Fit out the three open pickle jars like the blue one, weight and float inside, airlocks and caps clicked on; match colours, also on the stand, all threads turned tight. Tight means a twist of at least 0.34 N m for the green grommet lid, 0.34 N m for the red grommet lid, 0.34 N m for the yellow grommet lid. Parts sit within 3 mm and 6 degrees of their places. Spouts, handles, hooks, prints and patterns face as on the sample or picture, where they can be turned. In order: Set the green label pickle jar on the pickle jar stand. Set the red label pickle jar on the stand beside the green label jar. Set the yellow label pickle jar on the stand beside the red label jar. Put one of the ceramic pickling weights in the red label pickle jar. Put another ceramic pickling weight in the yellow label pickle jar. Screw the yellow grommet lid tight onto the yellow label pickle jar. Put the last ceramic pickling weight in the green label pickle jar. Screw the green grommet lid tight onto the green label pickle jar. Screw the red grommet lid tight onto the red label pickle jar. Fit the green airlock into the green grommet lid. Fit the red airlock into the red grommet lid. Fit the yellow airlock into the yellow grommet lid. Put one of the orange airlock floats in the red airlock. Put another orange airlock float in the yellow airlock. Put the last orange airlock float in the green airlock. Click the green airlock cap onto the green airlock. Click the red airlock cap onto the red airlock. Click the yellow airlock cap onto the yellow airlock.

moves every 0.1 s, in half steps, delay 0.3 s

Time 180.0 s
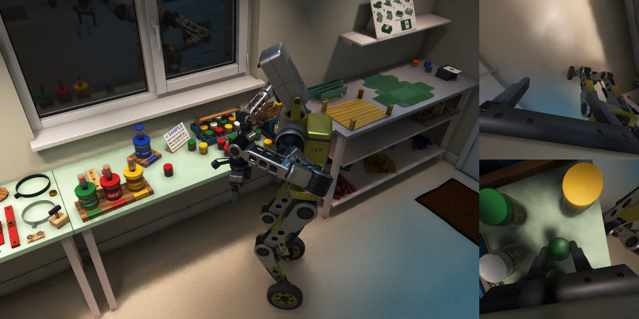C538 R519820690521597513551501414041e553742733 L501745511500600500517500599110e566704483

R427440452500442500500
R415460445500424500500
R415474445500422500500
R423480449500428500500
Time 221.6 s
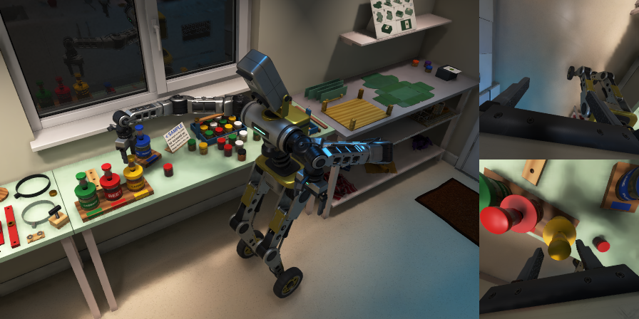C538 R372775601500600500524500597063e428728646 L565745498500600500439500579110e630704526

R551456516500480500500
R572458522500474500500
R586462525500470500500
R592464526500470500500
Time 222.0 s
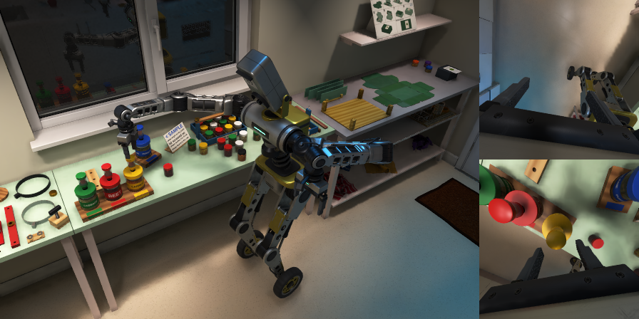C538 R376767602500600500518500598063e428726649 L565745498500600500439500579110e630704526

R594466526500470498500
R592466526500470498500
R580470523500474498500e515484546
R569476517500478498500e514478536
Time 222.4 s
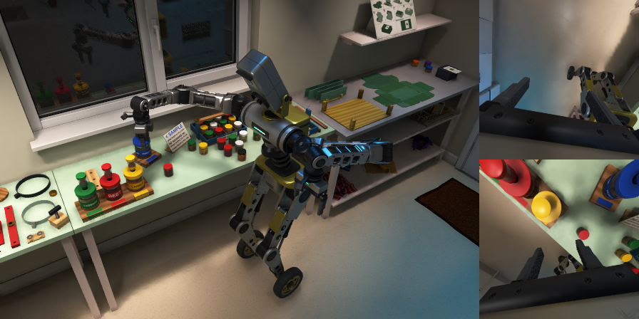C538 R394759607499600500497500600063e429725666 L565745498500600500439500579110e630704526

R553484512500484498500e511484525
R535490510500490498500
R517494506500494498500
hold
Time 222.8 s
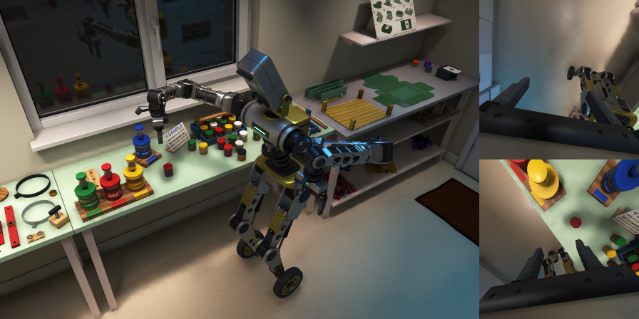C538 R411753612499600500479500598063e433722676 L565745498500600500439500579110e630704526

hold
hold
hold
hold
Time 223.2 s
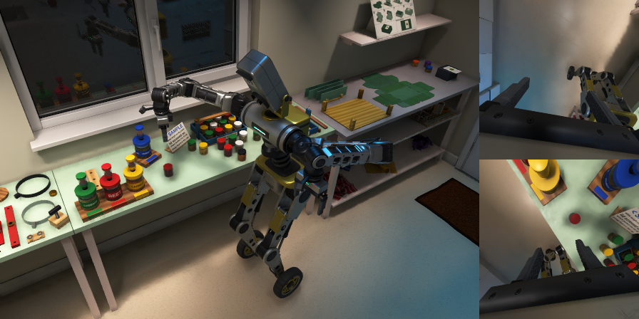C538 R414752613500600500475500597063e434721678 L565745498500600500439500579110e630704526

hold
hold
hold
hold
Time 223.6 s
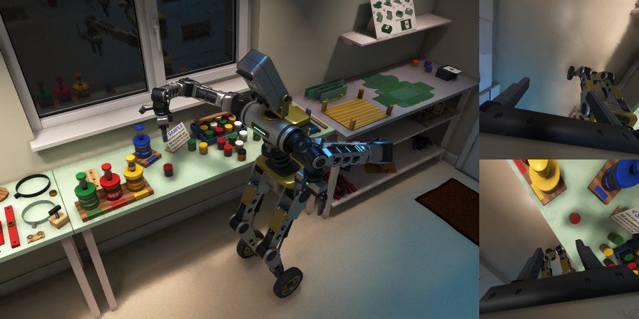C538 R414752613500600500475500597063e434721678 L565745498500600500439500579110e630704526

hold
hold
hold
hold
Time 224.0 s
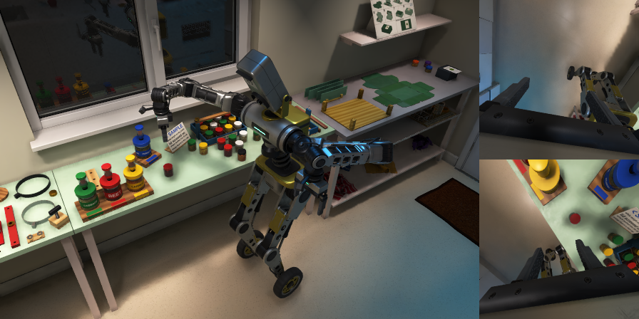C538 R414752613500600500475500597063e434721678 L565745498500600500439500579110e630704526

done
